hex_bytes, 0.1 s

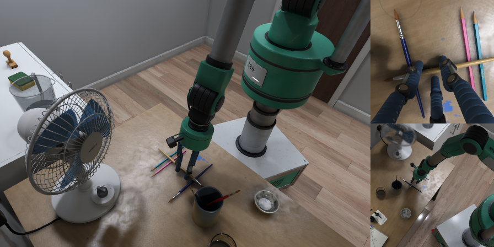R 45 710 480, -14 98 -15, -96 -10 26, 34. Camera 1492, 5 71 71, 100 -7 0

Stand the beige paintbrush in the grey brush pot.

8037FF7FC800800800FFF
